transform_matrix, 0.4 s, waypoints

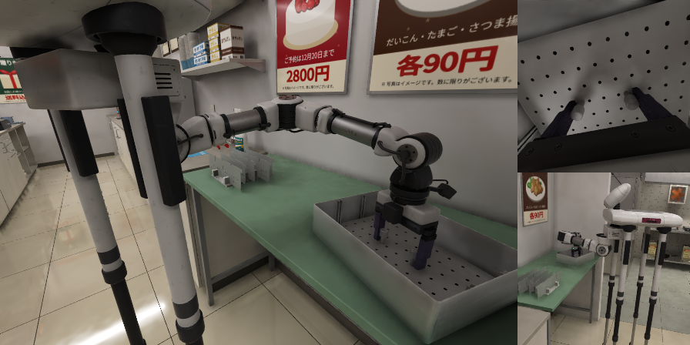R 426 -515 29, 0 1 -100, -63 -78 0, 99. Base. Camera -110 -502 376, 79 52 -33, 54 -84 -4
matrix: 0.779 -0.627 0.000 0.426 -0.627 -0.779 0.005 -0.515 -0.003 -0.004 -1.000 0.029; gripper: 0.099
base: 0.000 0.000 0.000

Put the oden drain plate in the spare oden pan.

matrix: 0.779 -0.627 0.000 0.426 -0.627 -0.779 0.005 -0.515 -0.003 -0.004 -1.000 0.026; gripper: 0.110
